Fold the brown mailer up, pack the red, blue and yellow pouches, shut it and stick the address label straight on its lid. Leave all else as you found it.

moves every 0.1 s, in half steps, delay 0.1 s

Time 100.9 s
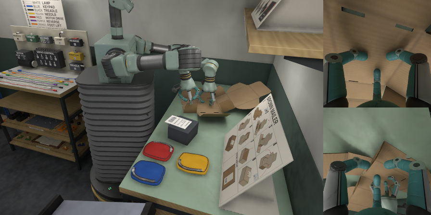C529 R543642522524597500499500600035t500474633i523513633m478513633e526560457 L575658550503600492571504570046t500530633i527484632m473485632e533592613

R508536500
hold
Li508495506
hold
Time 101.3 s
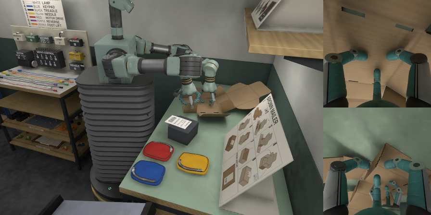C529 R544647522524597500499500600035t500474633i523513633m478513633e527565457 L575658550503600492571504571046t500531633i527484632m473485632e533592613

hold
Rt500505500i496498500m504498500
hold
Ri495498500m504498500
Rt500503500i495498500m504498500 Li509495506
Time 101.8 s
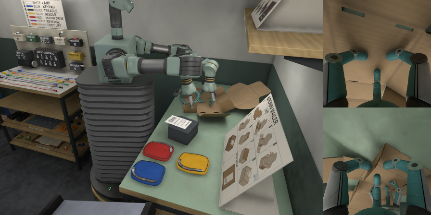C529 R544647522524597500499500600028t500479633i520511633m481511633e527565457 L575658550503600492571504571046t500531633i527484632m473485632e533592613

Rt500503500i496497500m504498500
Rt500503500i496497500m504497500
Rt500504500i496497500m504497500
Rt500504500i495498500m504497500
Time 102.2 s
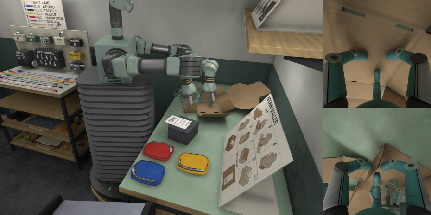C529 R544647522524597500499500600019t500482633i515508633m485508633e527565457 L575658550503600492571504571046t500531633i527484632m473485632e533592613

Rt500504500i495498500m505498500
Rt500504500i495497500m505498500
Rt500505500i495497500m505498500
Rt500505500i495497500m505497500
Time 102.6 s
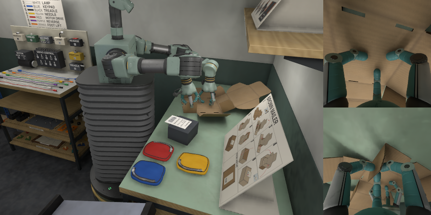C529 R544647522524597500499500600007t500487633i509506633m491506633e527565457 L575658550503600492571504571046t500531633i527484632m473485632e533592613

Rt500500499i495497500m505497500
Rt500501498i498498498m502498498
R500500500t500504497i495497495m504497495
Rt500508495i492496492m507496492
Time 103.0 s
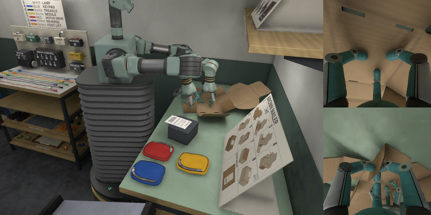C529 R544647522524597500499500600003t500488633i507504634m493504633e527565457 L575658550503600492571504571046t500531633i527484632m473485632e533592613

Ri491495492m509495492
hold
Rm508495494
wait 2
R518490499500500506500
R535486496500500511500
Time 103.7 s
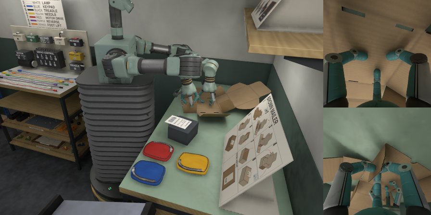C529 R544647522524597500499500600001t500489632i506504632m494504632e527565457 L575658550503600492571504571046t500531633i527484632m473485632e533592613

R551484497500500514500
R557490497500500517500
R559496500500500517500t500506497
R561502502500500517500
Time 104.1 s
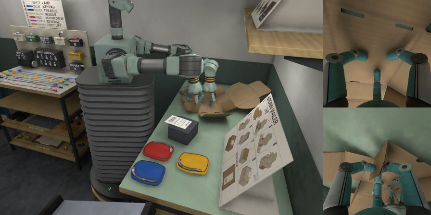C529 R552645521514599500499500600001t500489632i506504632m495505632e527564457 L576658550504600492571503571046t500531633i526485632m473485632e533592613

R559512500500500517500
R557520500500500517500
R554528500500500517500
R548534500500500517500
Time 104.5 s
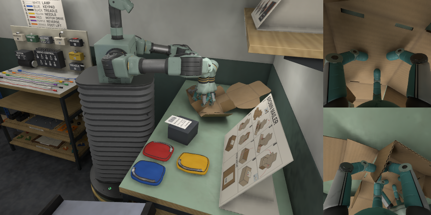C529 R561646522505600500499500600001t500489632i506504632m495505632e528566460 L576658550504600492571503571046t500531633i526484632m473485632e533592613

R542540500500500517500 Li511494506
R537542500500500517500 Lt500500501
R524532502
R511518500
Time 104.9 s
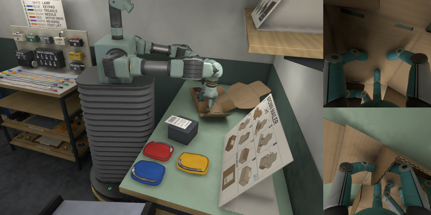C529 R568652522494600500499500600001t500489632i506504632m495505632e531571467 L576658550504600492571503571046t500531633i526484632m473485632e533592613

Lt500499501
Li512494506
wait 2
R503508500
R504510499 Lt500500501i513494506
R506510500
L493510501
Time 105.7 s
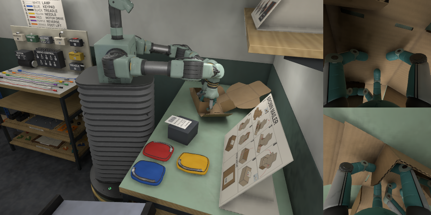C529 R568653522493600500499500600001t500489632i506504632m495505631e531573468 L576658550504600492571503571045t500530633i526484632m473485632e533592613

R504510501 L494476503499496501500t500501501
L494432503499492501500
L499392504499488499500
L503372506500486500500t500500499i495503498
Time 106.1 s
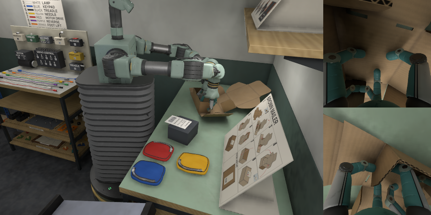C529 R569654522494600500499500600001t500489632i506504632m495505631e531573469 L575655550503600492569504572052t500531634i536480638m473485632e534590613

L517382523501482501500i490505495
L538402541504476504500i490505495
L561432564507470504500t500501500
L575456578508468506500
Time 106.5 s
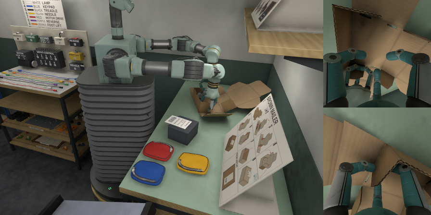C529 R569654522494600500499500600001t500489632i506504632m495505631e531573469 L579633555503600493560504580047t500531633i529484633m473485632e534574615

L583470587511466506500
L580476584510468504500
L555484561507476504500t500499500
hold
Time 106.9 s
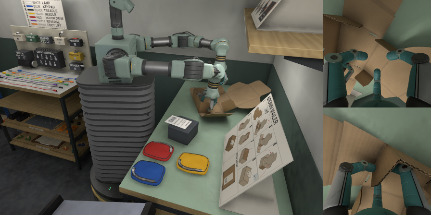C529 R569654522494600500499500600001t500489632i506504632m495505631e531573469 L592629568501600498545501589047t500532633i527484633m473485632e535570612

L504496510
Lt500500499
hold
Lt500494502i494503504m508504504
Lt500489502i507496505
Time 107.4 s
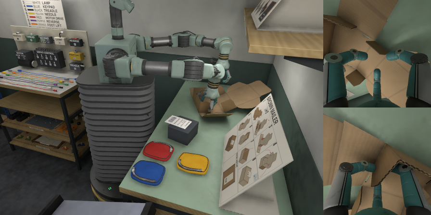C529 R569654522494600500499500600001t500489632i506504632m495505631e531573469 L595628572500600500540500592046t500531633i527484633m473485633e535569609

Lt500491502i508496505m508505503
L497498500i518490504m502502504
Lt500499501i518489502m499500504
Li518489501m497498505
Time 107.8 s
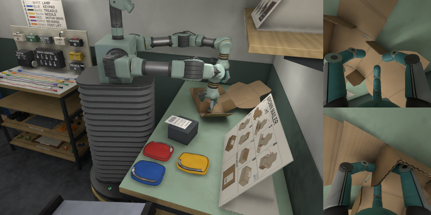C529 R569654522494600500499500600001t500489632i506504632m495505631e531573469 L595628572500600500540500592040t500521635i535480639m481489637e535569609

Lt500500501i519489499m496497505
Li517490498m495497505
Lt500501501i514492498m495497504
Lt500502503i511494499
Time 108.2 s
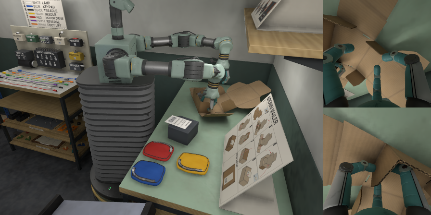C529 R569654522494600500499500600001t500489632i506504632m495505631e531573469 L595628572500600500540500592061t500521636i558466640m476486644e535569609

Lt500504506i508495500
Lt500506507i507496500
Lt500508506i507496499
Lt500507504i507496499
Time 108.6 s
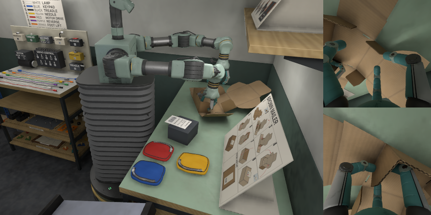C529 R569654522494600500499500600001t500489632i506504632m495505631e531573469 L595628572500600500540500592076t500525642i570459639m473484646e535569609

L497500500i507496499
L499512501i507496498
L497528503i507496498
L499538504i507496497
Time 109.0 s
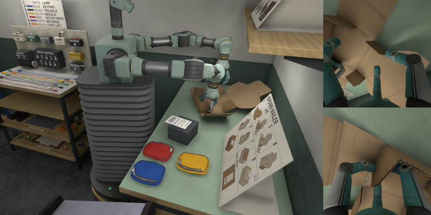C529 R569654522494600500499500600001t500489632i506504632m495505631e531573469 L595628572500600500540500592087t500532646i579454637m473484646e535570609

L499542504i506496497
L499540504i506497497
L499540504501498499500i506497497
L497526503i506497496
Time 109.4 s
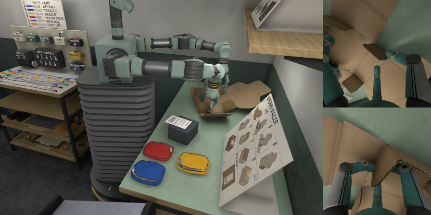C529 R569654522494600500499500600001t500489632i506504632m495505631e531573469 L596636572500600500540500592094t500532646i588449634m473484646e535575610

Li506497496
Li506497496
Li505497495
Li503498497
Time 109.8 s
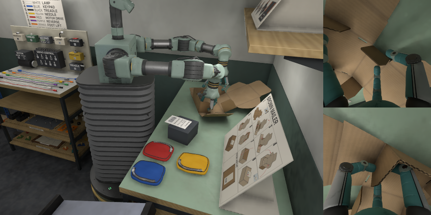C529 R569654522494600500499500600001t500489632i506504632m495505631e531573469 L596639573500600500539499592099t500532646i595446630m473484646e535576610

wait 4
L496496501
hold
hold
L497498500
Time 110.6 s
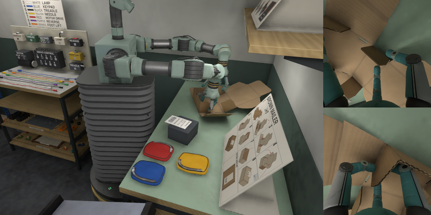C529 R569654522494600500499500600001t500489632i506504632m495505631e531573469 L596639573500600500539499592101t500532646i597444628m473484646e535576610

hold
Lt500488503m508505502
hold
Lt500485501m509505502
Lt500481496m512507499
Lm513507497
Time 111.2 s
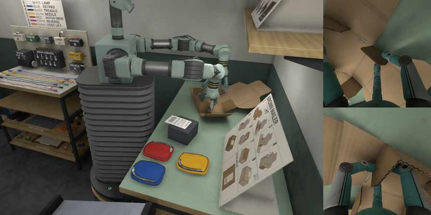C529 R569654522494600500499500600001t500489632i506504632m495505631e531573469 L596639573500600500539500592085t500517649i597444628m481489649e535576610

Lm514508496
hold
Lt500496498m512508494
Lt500494497m513509493
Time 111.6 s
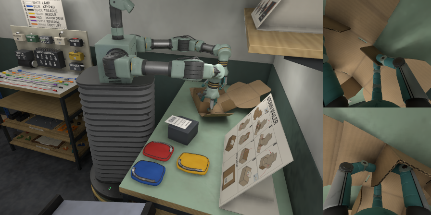C529 R569654522494600500499500600001t500489632i506504632m495505631e531573469 L596639573500600500539500592070t500507646i597444628m491494647e535576610

Lt500492495
Lt500491494
Lt500490494
Lt500490494
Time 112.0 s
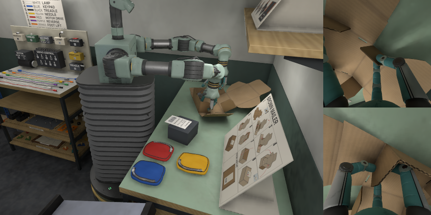C529 R569654522494600500499500600001t500489632i506504632m495505631e531573469 L596639573500600500539500592068t500506645i597444628m493494647e535576610

hold
L489496500499500501500
L477496497499498504500
L465496496499496507500
L458498497500496511500
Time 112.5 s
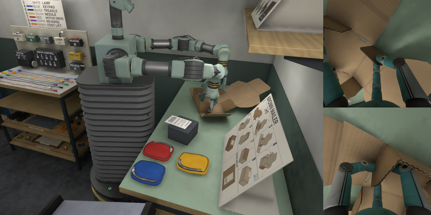C529 R569654522494600500499500600001t500489632i506504632m495505631e531573469 L594639573500600500539500592068t500505645i597444628m493494647e535576611

L455500497500496514500
L455504497501496516500
L455510497500496514500
L458514497500496514500
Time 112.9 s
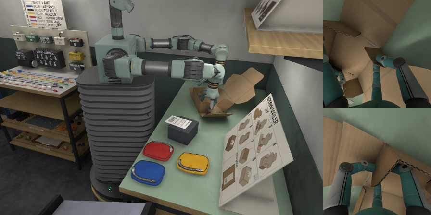C529 R569654522494600500499500600001t500489632i506504632m495505631e531573469 L588639572493600500537503593068t500505645i597444628m493494647e535576614

L458518497500496511500
L459520498
L460526500501496499500
L463528500501496490500
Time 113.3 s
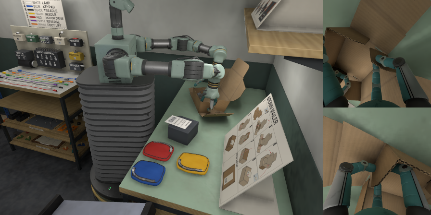C529 R569654522494600500499500600001t500489632i506504632m495505631e531573469 L580641572487599499534505594068t500505644i597444628m493493647e534578619

L469524497500498486500
L480516500
hold
hold
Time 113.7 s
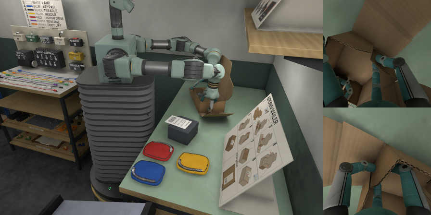C529 R569654522494600500499500600001t500489632i506504632m495505631e531573469 L576645571494600499533503594068t500504644i597444628m493492647e532581624

hold
L496506499501496501500
L493512499500494500500
L492516500500490500500
L490520501500492500500
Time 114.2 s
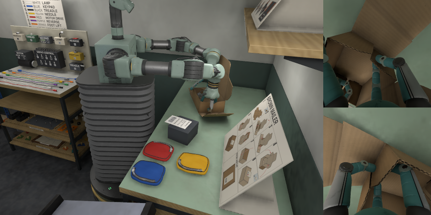C529 R569654522494600500499500600001t500489632i506504632m495505631e531573469 L576645571494600500531502595068t500504644i597444628m493492647e532581624

L492520500501494501500
L492518500
Lt500501502i501499499
Lt500502503i502498498
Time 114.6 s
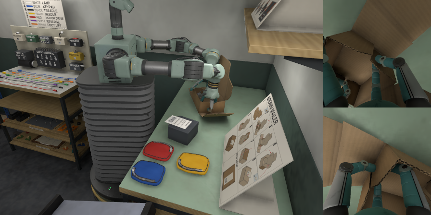C529 R569654522494600500499500600001t500489632i506504632m495505631e531573469 L575646572495600499528502596068t500504643i597444627m494492647e532582625

Lt500502503
Lt500498500i499499500
Rt500505498i494496496m505496496 Lt500494497i496501503
R496506499499500501500t500502500i498498499m502498499 Lt500490494i496501504
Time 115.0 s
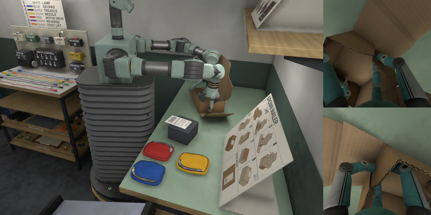C529 R569654522494600500499500600001t500489632i506504632m495505631e531573469 L575647571494600499528502596070t500508647i598443626m496495646e532583625

Rt500499500i501500500m499500500
Rt500497500i502501500m498501500 Lt500494495i500501500
Rt500496500i503502500m497502500 Lt500492494i497503504
Rt500496500i503502500m496502500 Lt500490492i496504504
